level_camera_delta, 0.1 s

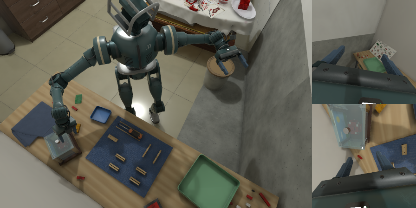R -491 1077 382, -10 97 -24, 65 24 72, 70. L 414 785 639, 38 13 -91, -92 -1 -39, 110. Base. Camera 1308, 1 88 48, 100 -1 0

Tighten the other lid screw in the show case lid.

R503492509494488504500 L500500500 B500500500
